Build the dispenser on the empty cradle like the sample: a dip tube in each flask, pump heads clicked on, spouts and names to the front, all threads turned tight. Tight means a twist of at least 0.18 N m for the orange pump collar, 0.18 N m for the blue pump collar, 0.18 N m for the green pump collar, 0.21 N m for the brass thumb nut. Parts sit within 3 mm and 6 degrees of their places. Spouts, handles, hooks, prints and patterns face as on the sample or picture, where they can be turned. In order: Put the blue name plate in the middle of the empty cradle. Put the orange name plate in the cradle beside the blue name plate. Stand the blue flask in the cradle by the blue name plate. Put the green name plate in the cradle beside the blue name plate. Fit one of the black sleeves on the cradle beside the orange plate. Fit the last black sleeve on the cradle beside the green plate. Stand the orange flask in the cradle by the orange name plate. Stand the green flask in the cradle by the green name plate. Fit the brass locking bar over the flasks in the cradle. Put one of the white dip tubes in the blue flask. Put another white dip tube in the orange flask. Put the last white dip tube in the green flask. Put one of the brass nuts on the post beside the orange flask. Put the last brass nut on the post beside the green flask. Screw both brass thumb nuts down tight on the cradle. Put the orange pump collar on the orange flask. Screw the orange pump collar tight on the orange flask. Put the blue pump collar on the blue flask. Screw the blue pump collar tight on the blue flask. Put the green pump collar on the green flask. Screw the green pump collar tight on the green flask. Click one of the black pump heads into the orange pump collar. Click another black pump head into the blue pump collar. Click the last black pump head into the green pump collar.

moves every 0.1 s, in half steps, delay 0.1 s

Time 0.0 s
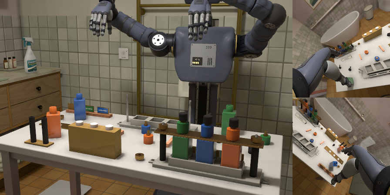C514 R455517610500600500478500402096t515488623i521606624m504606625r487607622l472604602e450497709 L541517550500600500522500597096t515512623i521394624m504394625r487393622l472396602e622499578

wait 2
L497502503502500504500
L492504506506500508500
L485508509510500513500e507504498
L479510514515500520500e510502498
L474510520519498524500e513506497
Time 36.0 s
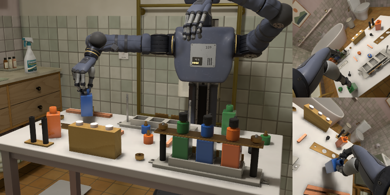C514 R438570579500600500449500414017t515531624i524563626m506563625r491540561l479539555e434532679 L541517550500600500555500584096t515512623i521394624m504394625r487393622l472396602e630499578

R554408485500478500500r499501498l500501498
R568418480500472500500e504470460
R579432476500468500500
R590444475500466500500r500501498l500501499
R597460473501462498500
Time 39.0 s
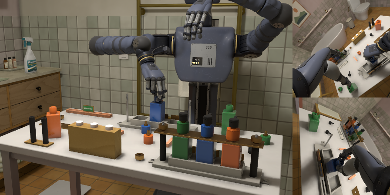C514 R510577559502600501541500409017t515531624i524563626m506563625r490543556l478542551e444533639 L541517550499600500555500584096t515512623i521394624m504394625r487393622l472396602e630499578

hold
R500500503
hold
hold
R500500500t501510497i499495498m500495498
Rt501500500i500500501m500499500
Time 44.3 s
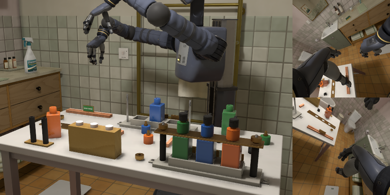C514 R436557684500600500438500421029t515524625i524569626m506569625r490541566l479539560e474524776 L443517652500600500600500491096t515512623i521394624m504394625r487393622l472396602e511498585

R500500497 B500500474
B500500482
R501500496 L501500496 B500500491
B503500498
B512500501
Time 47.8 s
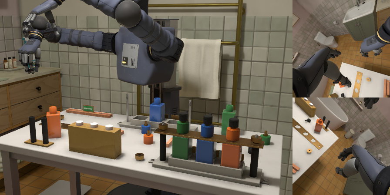C514 R377557606500600500480500402029t515524625i524569626m506569625r490541566l479539560e372524712 L398517581500600500593500537096t515512623i521394624m504394625r487393622l472396602e482498553

B500500582
B500500582
B500500581
B500500578
B500500574
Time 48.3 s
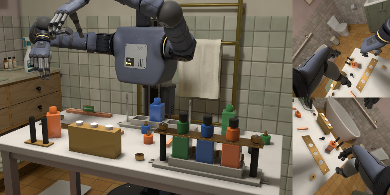C514 R402557571500600500511500401029t515524625i524569626m506569625r490541566l479539560e365524670 L430517553500600500577500564096t515512623i521394624m504394625r487393622l472396602e519498552

B500500571
B500500566
L499500502 B500500560
B500500554
B500500548
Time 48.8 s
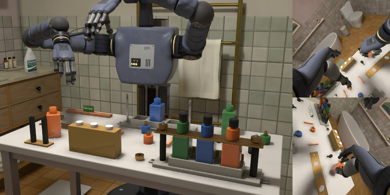C514 R430557549500600500536500407029t515524625i524569626m506569625r490541566l479539560e369524634 L461517538500600500559500581096t515512623i521394624m504394625r487393622l472396602e548498560

R499500502 B500500540
B500500532
L497498503 B500500525
R496500502 L496498502 B500500517
L496500502500502500500 B500500509
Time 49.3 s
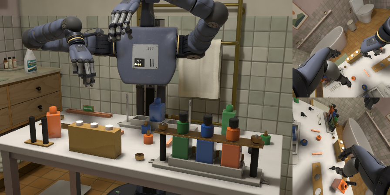C514 R446557540500600500547500412029t515524625i524569626m506569625r490541566l479539560e375524615 L478517534500600500548500588096t515512623i521394624m504394625r487393622l472396602e563498568

L497500500
hold
hold
hold
R500500503500498500500t500502500i500498500m500499500
R498504512500490500500t500503500
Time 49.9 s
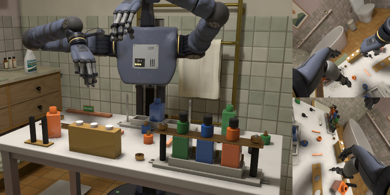C514 R447557540500600500548500412029t515524625i524569626m506569625r490541566l479539560e376524613 L479517534500600500548500588096t515512623i521394624m504394625r487393622l472396602e565498569

R495512522500478500500t501509498i499495499m500496499r500500499l500500498
R492522542500460500500t500503500i500498500m500499500r499500500l500500499
R488530560500446500500t501509498i499495499m500496499r500500499l500500498
R486534568500436500500t500499501i500499500m500498501r500500501l500500501
R486536571500432500500t500504499i500497499m500497499r501500500l500500501
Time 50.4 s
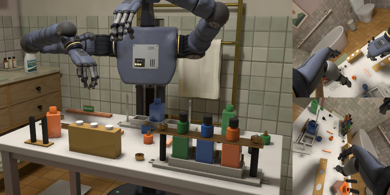C514 R445562550500600500575500434017t516532624i523564625m506565625r490540565l479539559e372529620 L479517534500600500548500588096t515512623i521394624m504394625r487393622l472396602e565498569

R487538572501430498500t499496501i501501501m500500501r500500501
R487538572503430500500i500501500e487520525
R486538571502430501500e491514521
R486538571502430501500e493512515
R487538572501430498500
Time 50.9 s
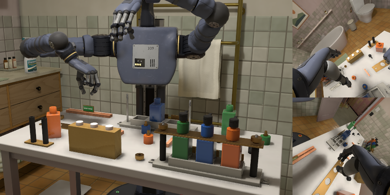C514 R441573570500600500600500493020t515529624i523564625m506565626r490540566l479539560e368535628 L479517534500600500548500588096t515512623i521394624m504394625r487393622l472396602e565498569

R487536572501430498500
R486536574502430501500
R485538573502432501500
R486538571502432501500
R486536571502430501500
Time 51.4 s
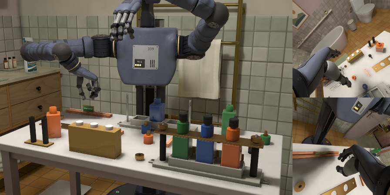C514 R437583590501600500584500555020t515529624i523564625m506565626r490540566l479539560e367540631 L479517534500600500548500588096t515512623i521394624m504394625r487393622l472396602e564498569

R487536570502432501500e503508497
R488534565502438501500e501506498
R491524549502454501500e503506497
R493516531500470500500e500504500
R497508513500486500500
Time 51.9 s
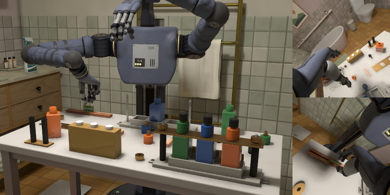C514 R434591606500600500544500590020t515529624i523564625m506565626r490540566l479539560e367542631 L479517534500600500548500588096t515512623i521394624m504394625r487393622l472396602e565498569

hold
hold
R500506500500496500500
R498514499500494500500
R498520499499494502500
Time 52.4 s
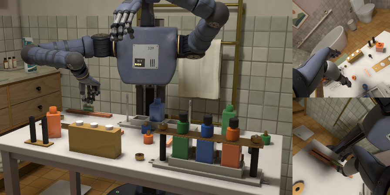C514 R434593607500600500538500592020t515529624i523564625m506565626r490540566l479539560e367542631 L479517534500600500548500588096t515512623i521394624m504394625r487393622l472396602e565498569

R498522499499496502500
R500518500500498500500
R500514500
hold
hold
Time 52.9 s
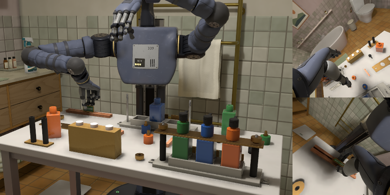C514 R433598607500600500536500593020t515529624i523564625m506565626r490540566l479539560e368544630 L479517534500600500548500588096t515512623i521394624m504394625r487393622l472396602e565498569

hold
Rt500505500i500496500m500494499
hold
Rt500505500m500494500
Rt500505500i500496500m500496500
Rt500504500i500496500m500496500
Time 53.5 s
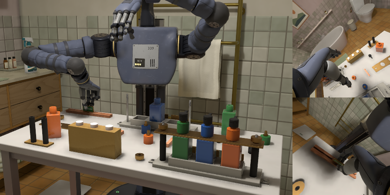C514 R433598607500600500536500593010t515534624i523560625m506559625r490540566l479539560e368545630 L479517534500600500548500588096t515512623i521394624m504394625r487393622l472396602e565498569

Rt500504500m500495500
Rt500505500i500496500m500495500
Rt500505500i500501500m500501500
Rt500503500i500501500m500501499
Rt501508497i500497499m499495498r500500499l500500499
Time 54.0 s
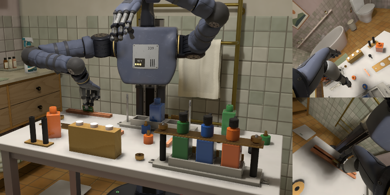C514 R433597607500600500536500593002t515539625i523557625m507556626r490540566l479539560e368544630 L479517534500600500548500588096t515512623i521394624m504394625r487393622l472396602e565498569

Rt501514494i499491497m499489496r500500497l501500497
Rt502519491i498488496m499486494
R500492500r500500497
R500476500t502520491r500500497l501500497
R506454489500510500500
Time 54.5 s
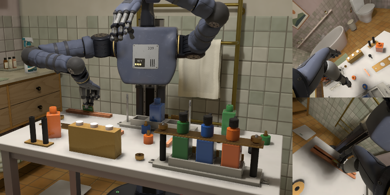C514 R433596607500600500536500593000t515541624i524555625m507554625r490540563l479539557e368544630 L479517534500600500548500588096t515512623i521394624m504394625r487393622l472396602e565498569

R517436475500526500500t502520492r500500497
R527428460500542500500t502519492r500500497l500500498
R537428448500558500500
R545432441500570500500e507476482
R547440443500572500500r499501498l500501498e503470487
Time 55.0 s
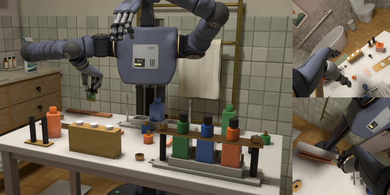C514 R440579597499600500568500574000t515541624i524555625m507554625r491540559l479539553e368540627 L479517534500600500548500588096t515512623i521394624m504394625r487393622l472396602e565498569

R547446445500572500500
R548452451498574499500
R549456455498574499500
R548462460498574499500r500501499l500501499
R550466464497574500500
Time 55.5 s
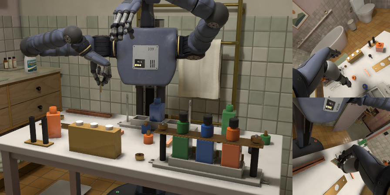C514 R453565583499600501599500514000t515541624i524555625m507554625r490541557l479540552e369533624 L479517534500600500548500588096t515512623i521394624m504394625r487393622l472396602e564498569

R551470466497574500500
R552474470498574499500e515460479
R553476476498574499500r500502499l500501500
R553480479497574500500
R554486485499574502500
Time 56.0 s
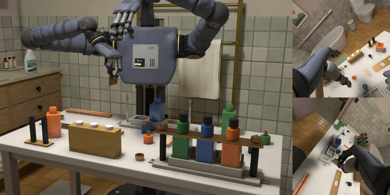C514 R467557575499600500585501447000t515541624i524555625m507554625r490543556l478542551e373524619 L478517534500600500548500588096t515512623i521394624m504394625r487393622l472396602e564498569

R554492487500574500500
R554498490498574499500
R556504494498574499500e587438431
R557512500498574499500e605438431
R556524504498574499500e621454431
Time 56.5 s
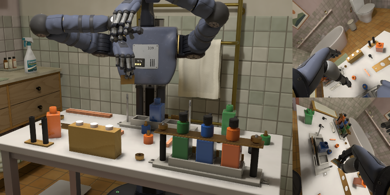C514 R482557572499600500532500405000t515541624i524555625m507554625r490543555l478542551e390509602 L478517534500600500548500588096t515512623i521394624m504394625r487393622l472396602e565498569

R556540507500574500500e630470433
R554560510500570500500e633490438
R547580512500562500500e624516446
R537594512498548499500e603540455
R524600509498530499500e576552467
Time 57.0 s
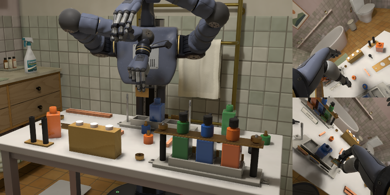C514 R496573574499600500470500405000t515541624i524555625m507554625r490543555l478542551e424504585 L479517534500600500548500588096t515512623i521394624m504394625r487393622l472396602e564498569

R511588506500516500500
R503564503501508498500
R502536501
R502514501
hold
